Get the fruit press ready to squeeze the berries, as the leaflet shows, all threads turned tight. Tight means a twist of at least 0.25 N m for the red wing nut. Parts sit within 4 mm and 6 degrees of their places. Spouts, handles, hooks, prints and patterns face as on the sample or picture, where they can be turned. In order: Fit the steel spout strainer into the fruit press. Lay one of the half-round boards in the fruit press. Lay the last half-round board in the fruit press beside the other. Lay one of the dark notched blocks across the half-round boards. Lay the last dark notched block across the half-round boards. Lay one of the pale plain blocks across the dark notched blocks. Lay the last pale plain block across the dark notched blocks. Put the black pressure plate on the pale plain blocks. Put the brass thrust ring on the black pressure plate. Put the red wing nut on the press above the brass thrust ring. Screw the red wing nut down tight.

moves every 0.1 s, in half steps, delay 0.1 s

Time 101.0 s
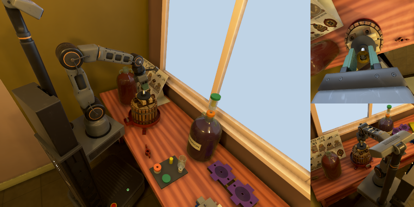C538 R486641472526596510536500407032e407569420

R500532500
R500530500
R500526500
R498520498
R500512500
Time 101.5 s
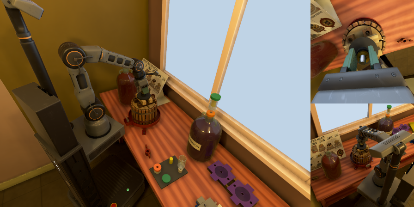C538 R486648472526596509536500407032e409569422

R500506500
hold
hold
hold
R500500500500500500512
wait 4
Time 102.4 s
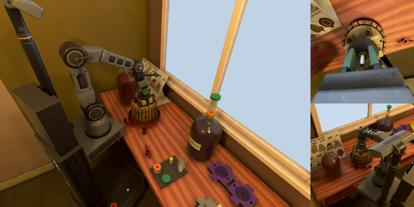C538 R486650472526596509536500407036e410569422

hold
R500492500500500500520
R500478500
R500458496500504502500
R497438490498508502500
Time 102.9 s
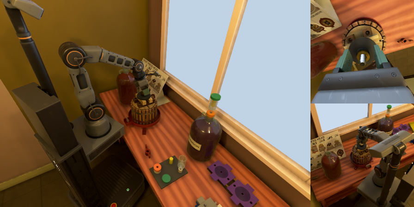C538 R486647472526596509535500406064e408569421

R491438467498522504500
R484460431499544508500
R489496407499558510500
R500534398499558510500
R508562401499556510500
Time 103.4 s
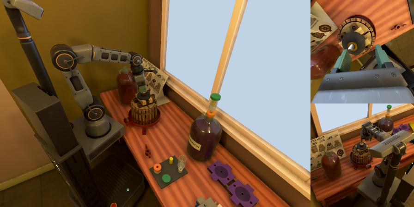C538 R483638456521598501502501400064e400571418

R511578407501556510500
R511586415501556510500
R512592419501556508500
R514594421501556508500
R512594421503554508500
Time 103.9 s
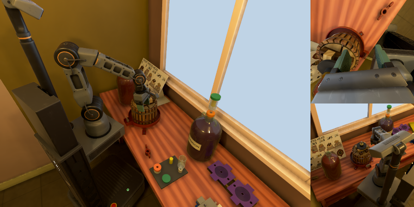C538 R486656435512599495458500409064e406569423

R514592421504554506500
R512592421504554506500
R512594423504554506500
R514594425506554506500
R513590431506550504500
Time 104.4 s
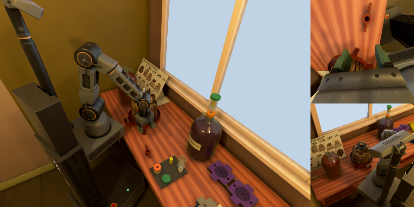C538 R490683412502600496417500445064e435572421

R511584441504542502500
R507570459502530502500
R504550478502516500500
R501530490500506500500
R500514496
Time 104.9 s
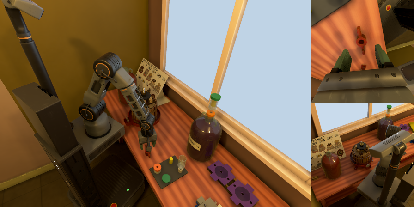C538 R492701401499600500405500470064e451579413

hold
hold
hold
hold
R500508502
R502520502500502498500
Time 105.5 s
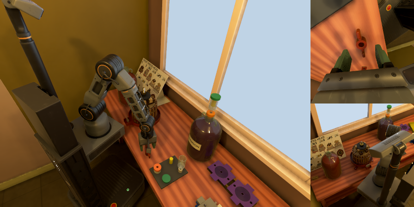C538 R492702400499600500405499470064e452580413

R504534500
R502544500502502500500
R502546500
R500542500500502498460
R500532500500500498460
